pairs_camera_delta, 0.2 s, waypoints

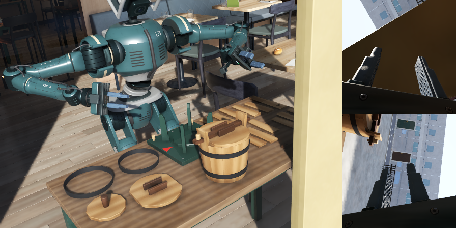R -160 -44 1291, 94 11 -33, 8 -99 -11, 24. L 326 -204 1435, 38 25 -89, 73 51 45, 52. Base. Camera 756, -11 -91 -41

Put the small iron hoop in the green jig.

R: position x=-17 y=+47 z=-2 rotation rx=+23.4 ry=+9.2 rz=+2.8 | L: position x=+30 y=+21 z=+30 rotation rx=-3.9 ry=-18.4 rz=+17.0 | base forward=+0 left=+0 turn_left=+0.0
